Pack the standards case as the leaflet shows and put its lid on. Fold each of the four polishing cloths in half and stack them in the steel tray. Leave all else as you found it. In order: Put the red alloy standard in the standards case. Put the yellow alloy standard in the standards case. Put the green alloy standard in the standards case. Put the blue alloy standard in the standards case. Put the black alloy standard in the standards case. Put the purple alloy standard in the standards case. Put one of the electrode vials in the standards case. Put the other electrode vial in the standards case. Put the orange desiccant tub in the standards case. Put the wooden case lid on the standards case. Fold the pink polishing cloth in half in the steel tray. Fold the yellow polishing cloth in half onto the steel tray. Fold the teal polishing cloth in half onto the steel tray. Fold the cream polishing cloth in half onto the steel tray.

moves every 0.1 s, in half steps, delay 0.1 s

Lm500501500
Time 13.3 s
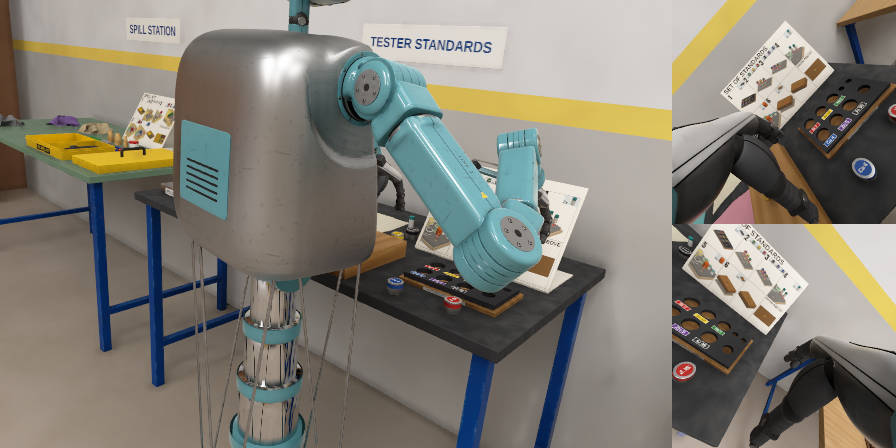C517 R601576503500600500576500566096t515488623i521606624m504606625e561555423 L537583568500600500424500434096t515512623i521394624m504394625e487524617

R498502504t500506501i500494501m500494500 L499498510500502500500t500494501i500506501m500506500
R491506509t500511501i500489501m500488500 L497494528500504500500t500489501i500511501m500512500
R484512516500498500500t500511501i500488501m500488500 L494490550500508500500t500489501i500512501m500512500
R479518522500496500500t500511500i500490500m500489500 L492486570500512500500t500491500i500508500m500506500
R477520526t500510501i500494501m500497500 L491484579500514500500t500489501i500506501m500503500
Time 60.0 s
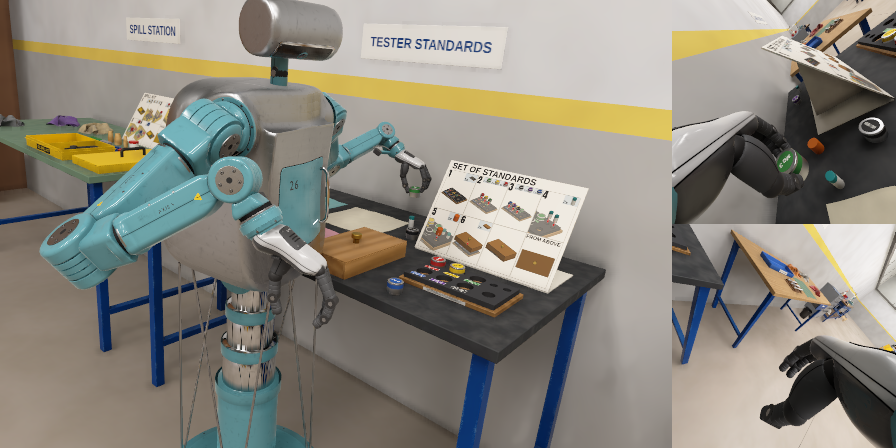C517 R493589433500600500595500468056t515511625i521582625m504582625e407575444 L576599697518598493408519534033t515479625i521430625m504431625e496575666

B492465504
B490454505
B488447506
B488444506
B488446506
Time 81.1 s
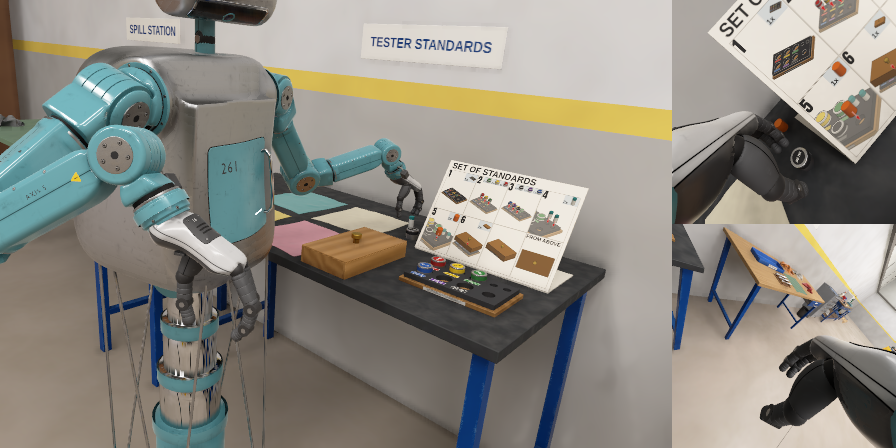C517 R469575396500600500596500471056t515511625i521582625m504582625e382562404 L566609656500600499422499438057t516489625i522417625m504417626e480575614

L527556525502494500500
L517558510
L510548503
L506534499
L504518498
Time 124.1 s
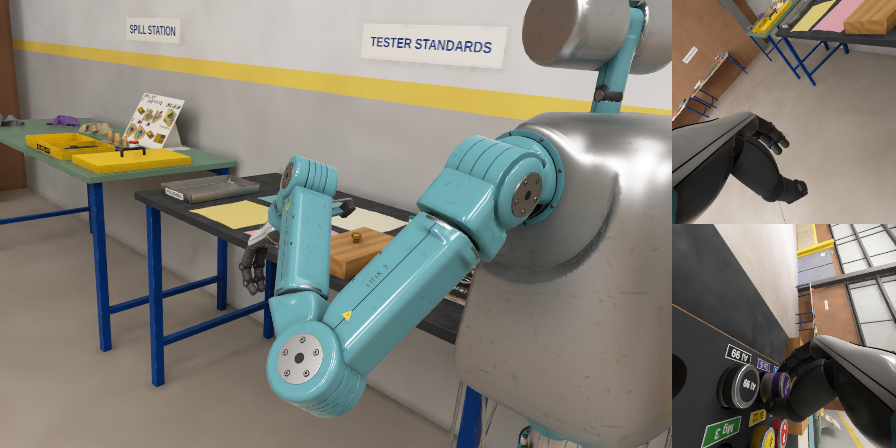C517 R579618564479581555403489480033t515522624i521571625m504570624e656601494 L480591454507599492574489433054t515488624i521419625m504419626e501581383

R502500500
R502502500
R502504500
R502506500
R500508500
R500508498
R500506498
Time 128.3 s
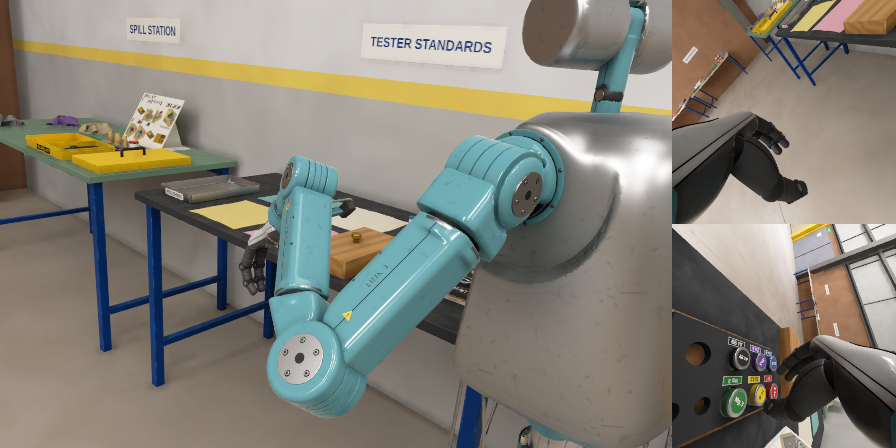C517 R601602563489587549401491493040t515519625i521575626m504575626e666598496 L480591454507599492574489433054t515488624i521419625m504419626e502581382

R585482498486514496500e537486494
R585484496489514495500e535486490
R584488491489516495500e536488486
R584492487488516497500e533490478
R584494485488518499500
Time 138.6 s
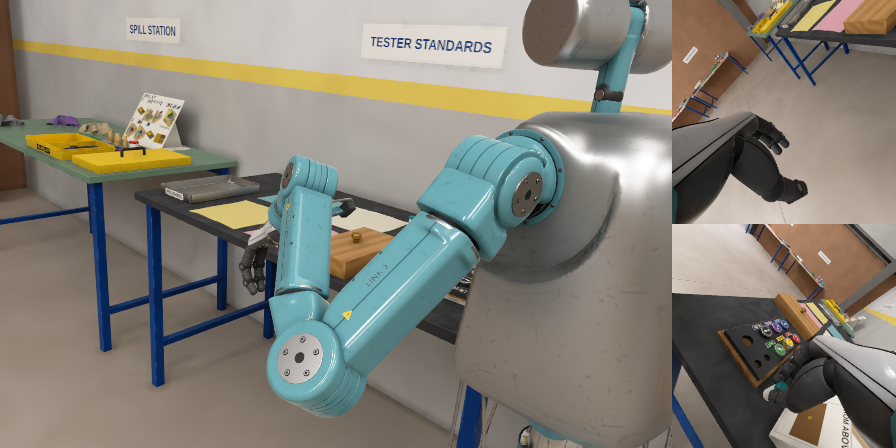C517 R636602552496600501410496543009t515534625i521557626m504560625e685590488 L480591454507599492574489433054t515488624i521419625m504419626e502581382

R423512503500492502500
R435522503500494502500
R460536501500496500500
R482546500
R496544500
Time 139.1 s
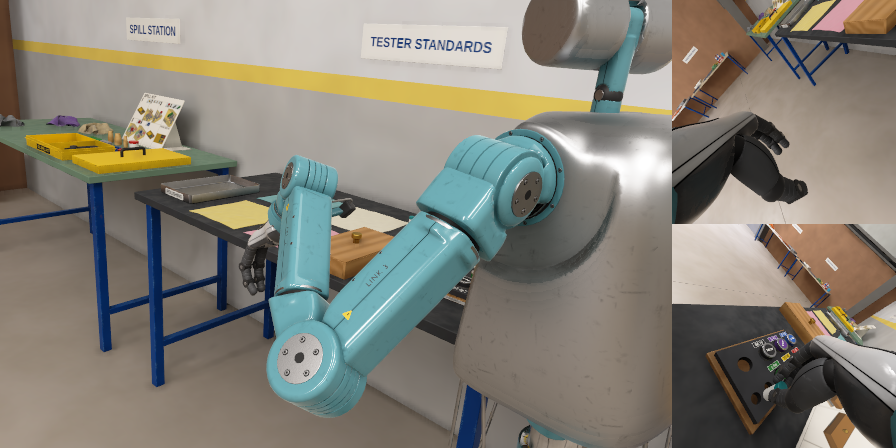C517 R617607553497600501407496538009t515534625i521557626m504560625e679593494 L480591454507599492574489433054t515488624i521419625m504419626e502581382

R500532500e492508479
R500518500
hold
hold
hold
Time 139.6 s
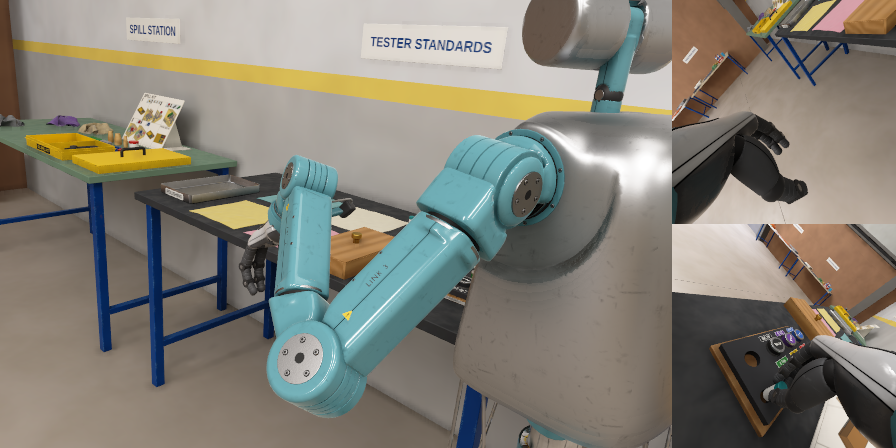C517 R617615553496600501407496537009t515534625i521557626m504560625e677594491 L480591454507599492574489433054t515488624i521419625m504419626e502581382

hold
R500502500
R500504500
R500506498
R500508498
R500508500
R500508502
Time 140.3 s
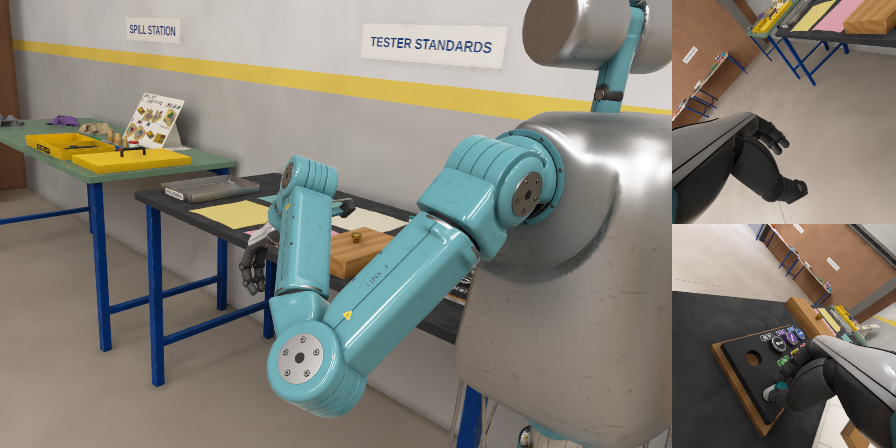C517 R617616553496600501407496537009t515534625i521557626m504560625e677594490 L480591454507599492574489433054t515488624i521419625m504419626e502581382

R500508500
R500508500
R500508500
R500506500
R500504500
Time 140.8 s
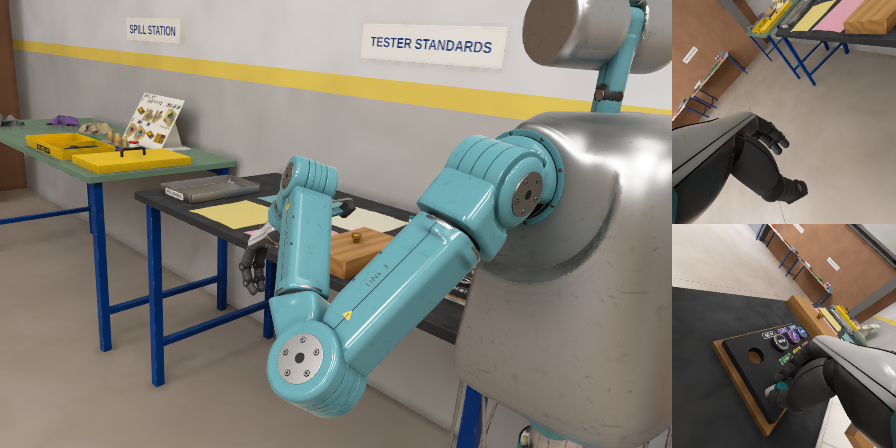C517 R617618553496600501407496537009t515534625i521557626m504560625e677595489 L480591454507599492574489433054t515488624i521419625m504419626e502581382

R500504500
hold
hold
hold
Rt500504499i500498499m500498499
Rt500499500i500499500m500499500
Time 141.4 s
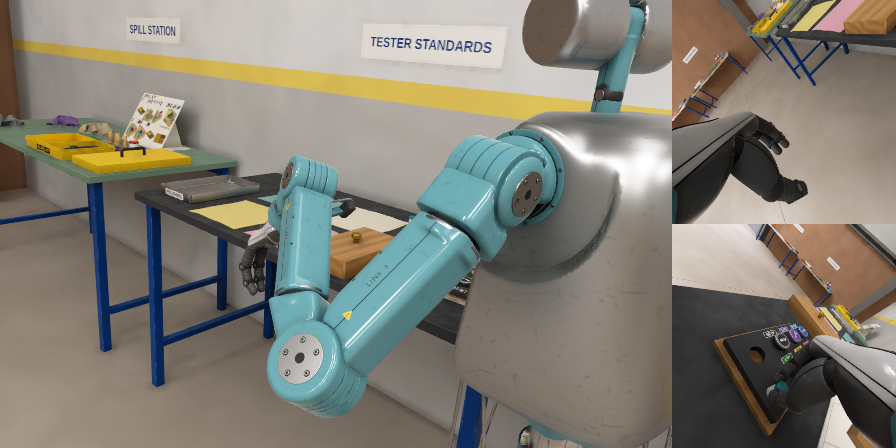C517 R617619553496600501407496537010t515534625i521557626m504560625e677595489 L480591454507599492574489433054t515488624i521419625m504419626e502581382

Ri500501500m500501500
Rt500499500i500502500m500502500
Rt500498500i500503500m500503500
Rt500497500i500503500m500503500
Rt500492500i500510500m500508500
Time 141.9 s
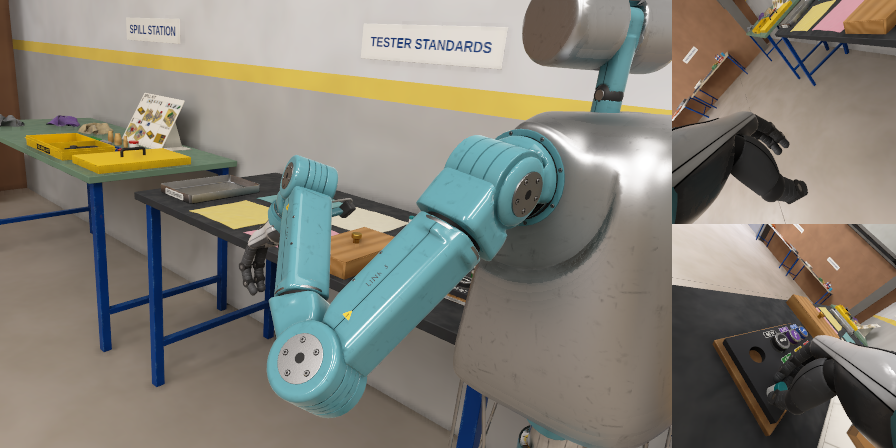C517 R617619553496600501407496537015t515531625i521560626m504562625e677595489 L480591454507599492574489433054t515488624i521419625m504419626e502581382

Rt500492500i500511500m500509500
Rm500507500
hold
hold
hold
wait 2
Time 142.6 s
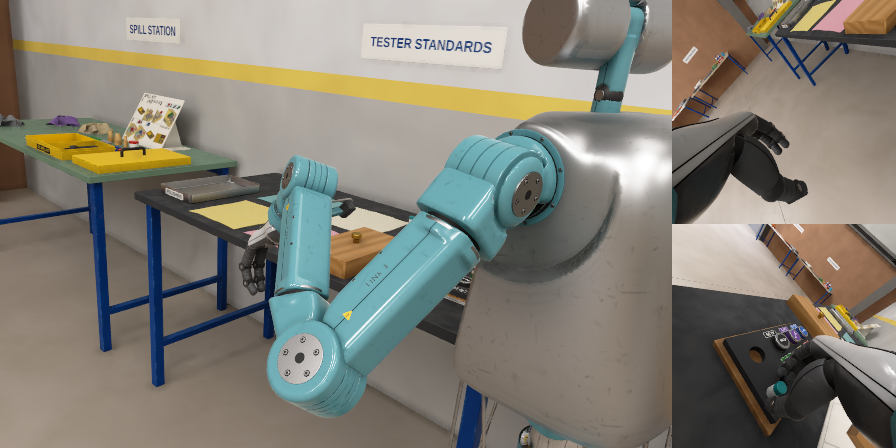C517 R617619553496600501407496537033t515523625i521571626m504572625e677595489 L480591454507599492574489433054t515488624i521419625m504419626e502581382

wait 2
R500486500
R500468500
R502450502
R500440502500502500500
R502438504500506500500
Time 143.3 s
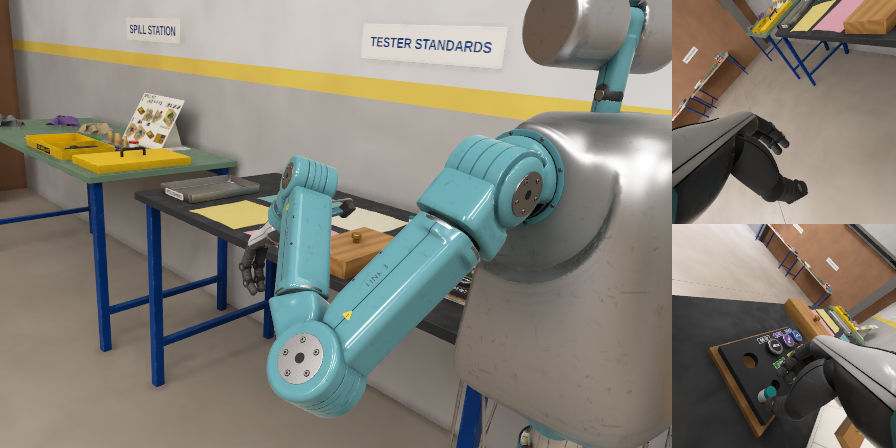C517 R617611553496600502407496538033t515523625i521571626m504572625e678594492 L480591454507599492574489433054t515488624i521419625m504419626e502581382

R501438508500510500500e492496535
R503442512498516500500
R504446515498520498500
R504448515498522498500
R504450517498524498500e505480547
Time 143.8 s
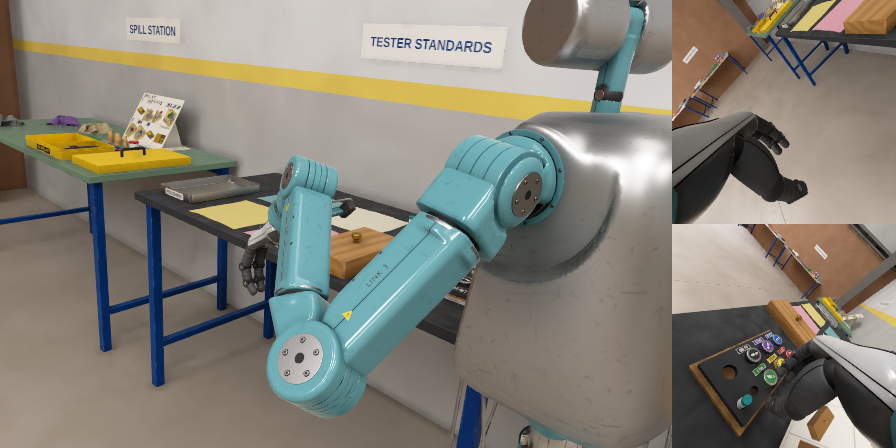C517 R618595556498600501413497550033t515523625i521571626m504572625e676592501 L480591454507599492574489433054t515488624i521419625m504419626e502581382

R504454517498522498500e519470548
R504462515498518498500e525466543
R503472510498512498500e522470533
R501480506500508500500e516476522
R500488502500506500500
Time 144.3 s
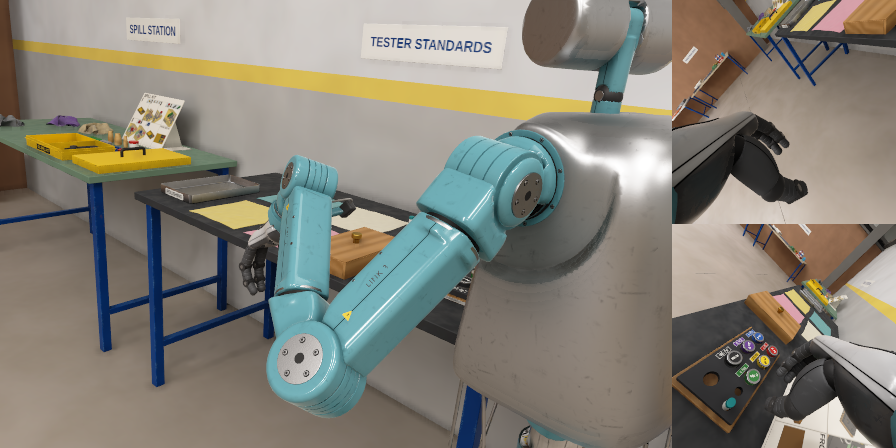C517 R619585559500600500423500564033t515523625i521571626m504572625e680585513 L480591454507599492574489433054t515488624i521419625m504419626e501581383

R500496500500502500500
hold
hold
B500504497
B501513488
B503526476
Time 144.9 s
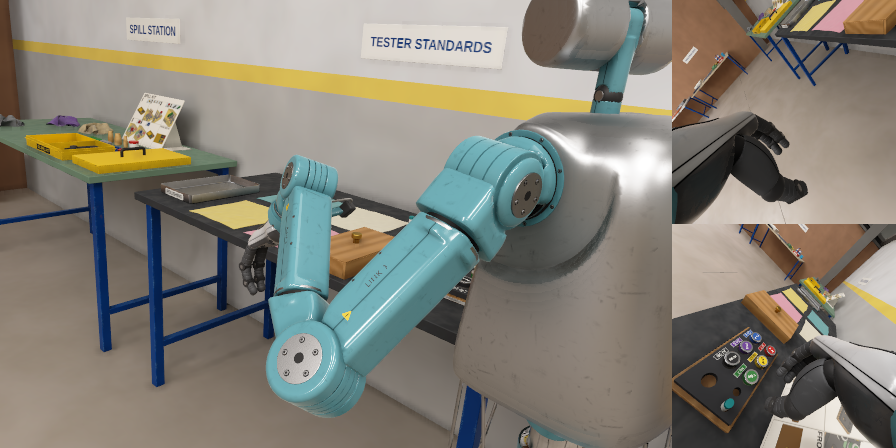C517 R619584559500600500424500565033t515523625i521571626m504572625e681583514 L480590454506599492573489433054t515488624i521419625m504419626e501581383

B505538464
B507548454
B509555448
B509559445
B509559444
